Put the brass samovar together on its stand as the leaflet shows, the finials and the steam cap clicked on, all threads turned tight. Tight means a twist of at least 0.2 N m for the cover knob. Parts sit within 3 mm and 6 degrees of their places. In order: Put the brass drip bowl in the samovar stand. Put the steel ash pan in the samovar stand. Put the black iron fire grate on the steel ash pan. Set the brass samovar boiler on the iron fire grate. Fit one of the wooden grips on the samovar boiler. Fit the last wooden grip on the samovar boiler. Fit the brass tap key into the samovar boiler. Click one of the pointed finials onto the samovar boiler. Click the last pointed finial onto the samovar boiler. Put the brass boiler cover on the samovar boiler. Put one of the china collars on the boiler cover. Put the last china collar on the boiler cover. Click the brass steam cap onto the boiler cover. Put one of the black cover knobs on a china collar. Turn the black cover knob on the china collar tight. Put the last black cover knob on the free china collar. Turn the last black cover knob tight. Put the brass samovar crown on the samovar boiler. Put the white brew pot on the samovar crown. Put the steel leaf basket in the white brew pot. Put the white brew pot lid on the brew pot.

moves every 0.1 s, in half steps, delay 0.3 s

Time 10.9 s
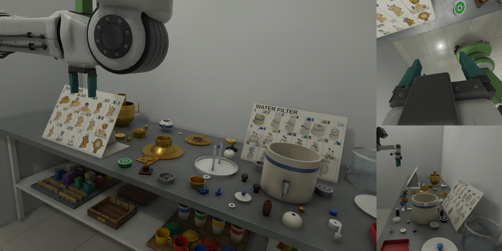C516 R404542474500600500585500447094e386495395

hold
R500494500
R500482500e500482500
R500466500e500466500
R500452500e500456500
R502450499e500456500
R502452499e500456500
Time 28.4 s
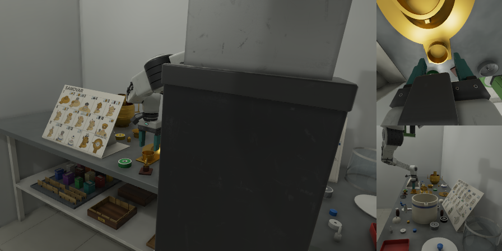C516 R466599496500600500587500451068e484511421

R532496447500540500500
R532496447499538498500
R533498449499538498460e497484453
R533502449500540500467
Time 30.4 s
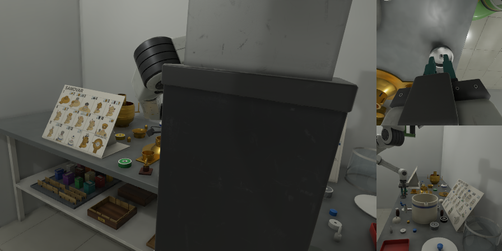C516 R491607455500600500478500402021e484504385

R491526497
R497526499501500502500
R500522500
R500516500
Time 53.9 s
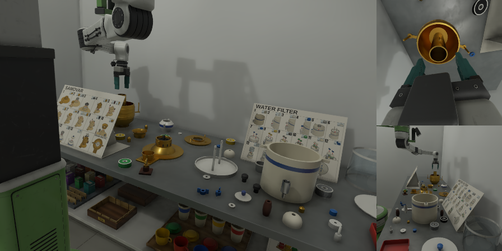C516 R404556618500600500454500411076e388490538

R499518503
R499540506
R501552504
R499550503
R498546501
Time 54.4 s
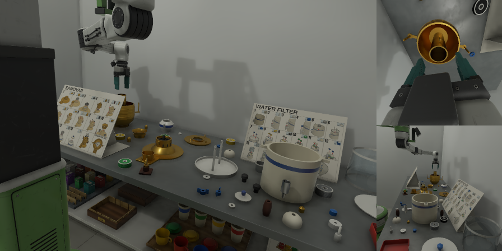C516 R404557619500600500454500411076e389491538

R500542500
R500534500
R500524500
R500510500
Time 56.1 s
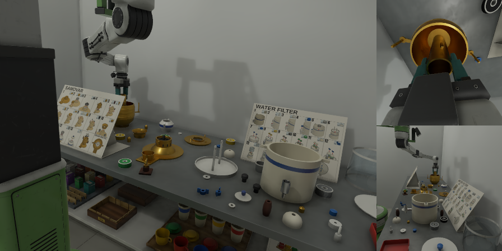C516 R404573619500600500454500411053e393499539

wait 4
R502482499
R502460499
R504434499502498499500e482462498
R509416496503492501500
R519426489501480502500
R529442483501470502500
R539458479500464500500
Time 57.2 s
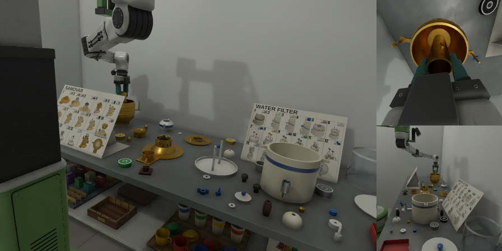C516 R405567619501600499455500411053e391496539

R541466475500464500500
R546476471500464500500
R548482470500464500500
R552484470502464499500e494500494
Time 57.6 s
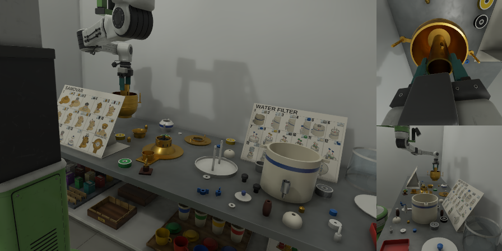C516 R410556616500600500474500403053e388491537

R550484471500464500500e494496494
R549484469500464500500e498502497
R549484469500464500500e499502498
R552484470500464500500e499500498
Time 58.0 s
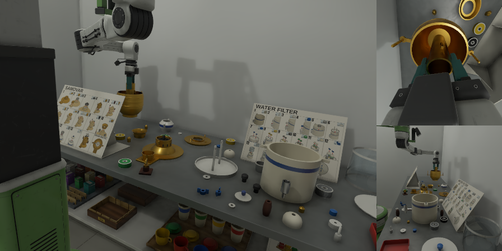C516 R421553610500600500502500400053e386492535

R549486469500464500500e502500503
R550486471500464500500e505504504
R549484469500464500500e509508506
R552484470500464500500e509506506
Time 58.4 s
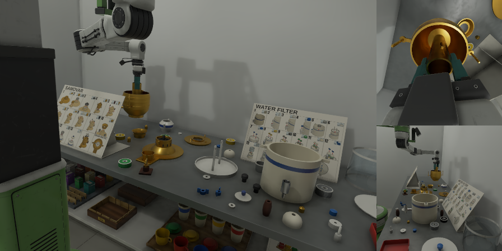C516 R431551603500600500529500404053e386492535

R551484468499464498500e511504509
R552486470499464498500e512502511
R549486469500464500500e512502511
R549484469501464502500e516504513
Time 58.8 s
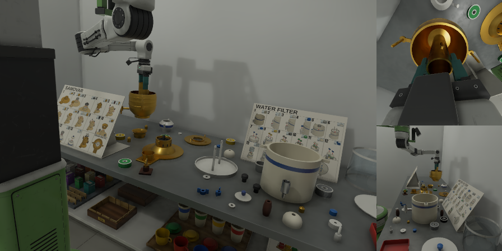C516 R443549596500600500557500418053e388495536

R549484469500464500500e516504513
R552486470499464498500e520506515
R551488468500462500500e519508514
R551488468500464500500e523508516
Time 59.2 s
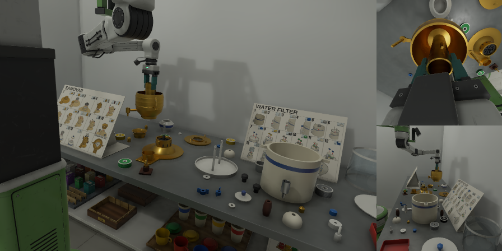C516 R453548591500600500575500434053e390496537

R550490471500464500500e523508516
R549492469500464500500e526510516
R549494469500464500500e528512517
R546496471497468499500e527510515
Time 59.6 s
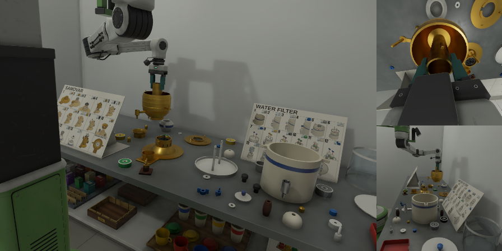C516 R464547584500600500591500458053e394498540

R536498478497474499500e520496515
R520496487500486500500e510488510
R506494494e503492505
Re501496502
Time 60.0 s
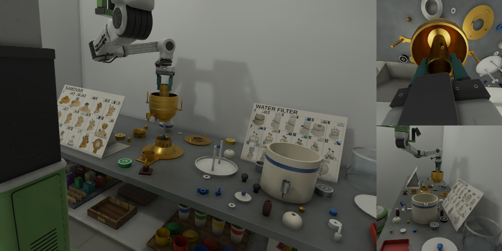C516 R474547578500600500599500483053e400501544

R500492500
hold
B498495500
B495487500
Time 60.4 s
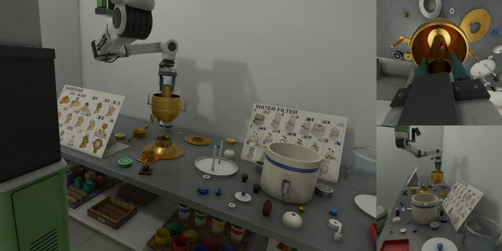C516 R477548576500600500599500490053e401500545

B491478500
B487469500
B485462500
B483457500
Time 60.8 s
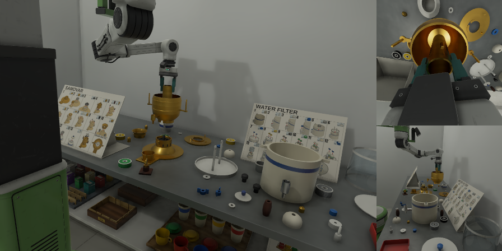C516 R479548573500600500599500489053e405500540

B481453500
B480451500
B480450500
B481452500
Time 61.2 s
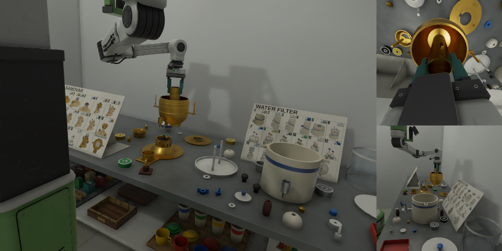C516 R490548561500600500599500489053e414500529

B483456501
B485461500
B487468500
B490477500
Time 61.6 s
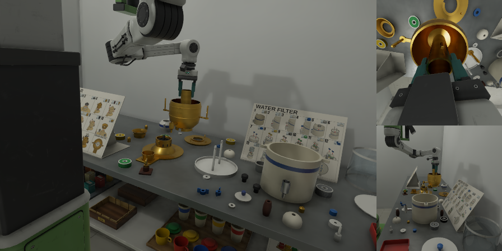C516 R507548541500600500599499489053e432500507

B494486500
hold
hold
hold
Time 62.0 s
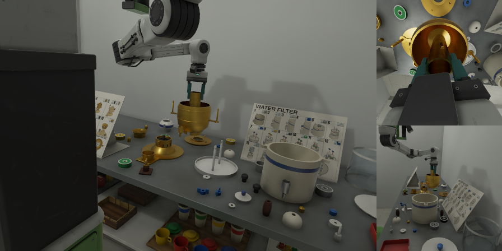C516 R515548531500600500599499490053e439500499

hold
hold
hold
R481494496
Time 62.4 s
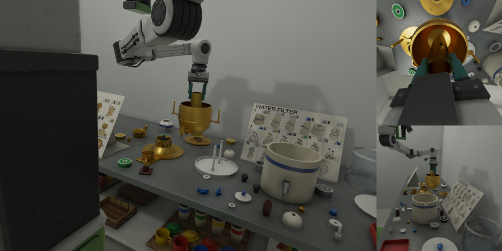C516 R516548530500600500599500490053e440500498

R461494495
R441494491
R436496490
R430496489498498501500
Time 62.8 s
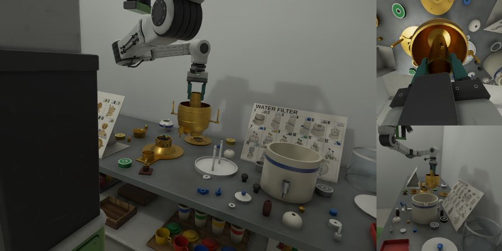C516 R513548530501600500599499489053e439500497

R430496489e451496456
R430496489e453494455
R431496491e454494454
R433496490e460494455
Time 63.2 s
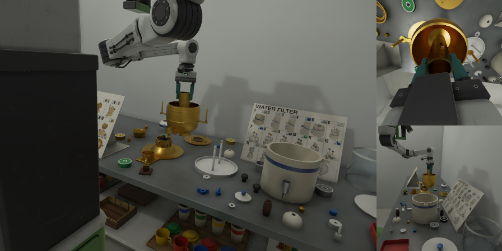C516 R499548528500600500599500490053e429501489

R438496491e464494457
R455502494e477498470
R475508495498500501500e488502482
R491510497e497506492
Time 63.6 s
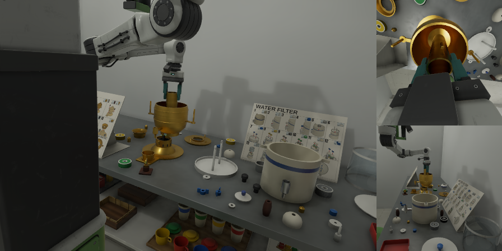C516 R483549526500600499599500490053e418501477

R497506499e498504497
R500506500e499502498
R500506500e499502498
R500504500e500502500
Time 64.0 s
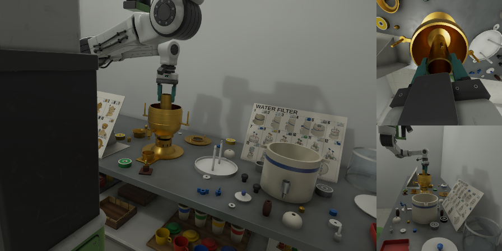C516 R480552525500600499599500490053e416502474

R500502500e500502500
R501500497
R501500497
R500502500
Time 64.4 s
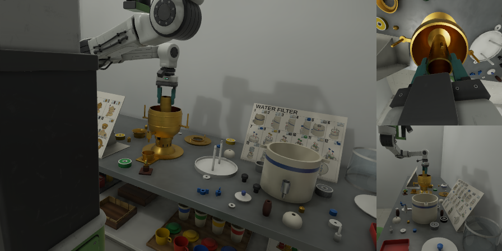C516 R480555526500600499600500490053e416503473

R500504500
R499504498
R499502498
R500498500
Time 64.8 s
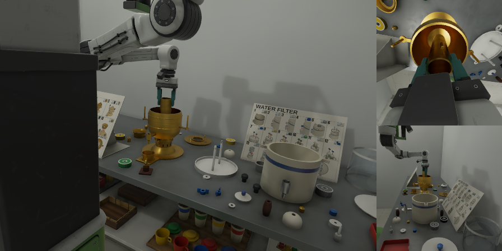C516 R480557525500600499599500490053e417504473

R502496499
hold
hold
R502500499500500500510
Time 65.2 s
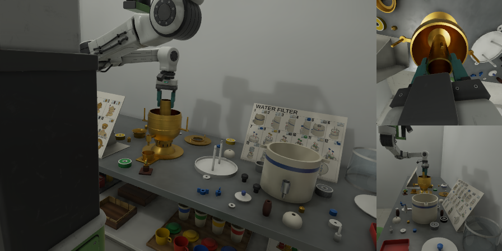C516 R480559525500600499600500490053e417505473

R502500499500500500509
R500500500
hold
hold
hold
